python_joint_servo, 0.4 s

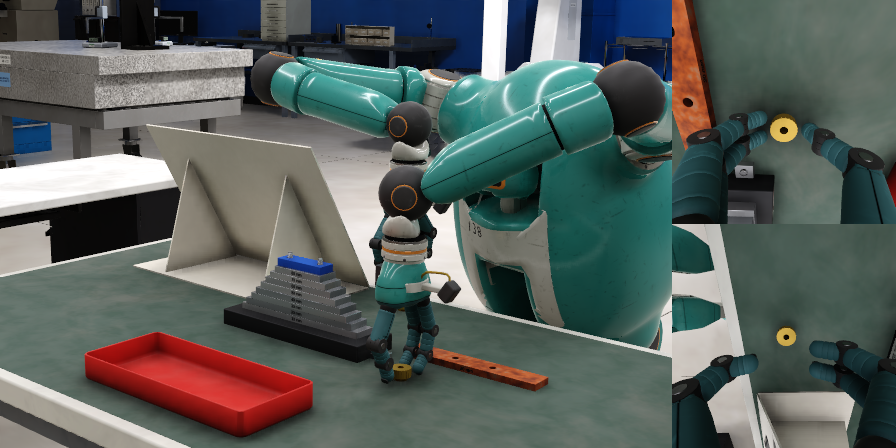R joints 109 45 -83 127 -86 80 -86, 320 -37 70, -1 -1 -100, 98 18 -1, 48, tips 0 -33 129, 12 31 131, -12 32 131. L joints 113 56 -109 88 -73 63 59, 543 192 19, 1 -1 -100, 98 18 1, 36, tips 0 27 145, 12 -26 147, -12 -25 147. Torso joints 447. Base. Camera 1454 1155 499, -62 -75 -21, -77 64 1
right.servo_j([1.907, 0.792, -1.445, 2.216, -1.502, 1.390, -1.504])
right.gripper.move(0.048)
right.move_thumb(0.000, -0.033, 0.129)
right.move_index(0.012, 0.031, 0.131)
right.move_middle(-0.012, 0.032, 0.131)
left.servo_j([1.975, 0.975, -1.894, 1.534, -1.270, 1.093, 1.028])
left.gripper.move(0.036)
left.move_thumb(0.000, 0.027, 0.145)
left.move_index(0.012, -0.026, 0.147)
left.move_middle(-0.012, -0.025, 0.147)
torso.move(0.447)
base.move(0.000, 0.000, 0.000)

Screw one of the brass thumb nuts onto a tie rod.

right.servo_j([1.905, 0.794, -1.447, 2.215, -1.505, 1.389, -1.504])
right.move_thumb(0.000, -0.034, 0.129)
right.move_index(0.012, 0.032, 0.131)
left.servo_j([1.972, 0.975, -1.894, 1.531, -1.270, 1.092, 1.026])
left.gripper.move(0.030)
left.move_thumb(0.000, 0.023, 0.145)
left.move_index(0.012, -0.021, 0.147)
left.move_middle(-0.012, -0.020, 0.147)
